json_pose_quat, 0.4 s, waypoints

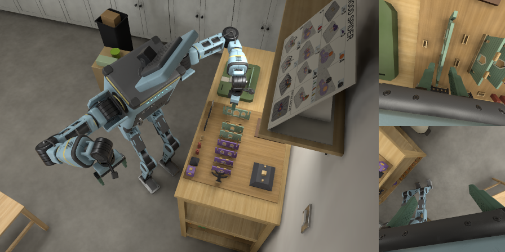R 355 -431 387, 0 0 -100, 0 -100 0, 110. L 357 391 124, 0 -1 -100, 49 -87 1, 31. Base. Camera 1019 -601 1634, -41 38 -83, 69 72 -1
{"right": {"position": [0.355, -0.431, 0.387], "rotation": [0.000, -1.000, 0.000, -0.002], "gripper": 0.110}, "left": {"position": [0.357, 0.391, 0.124], "rotation": [0.005, 0.967, 0.254, -0.003], "gripper": 0.031}, "base": [0.000, 0.000, 0.000]}

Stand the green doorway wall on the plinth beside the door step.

{"left": {"position": [0.356, 0.392, 0.077], "rotation": [0.001, 0.967, 0.253, -0.001]}}
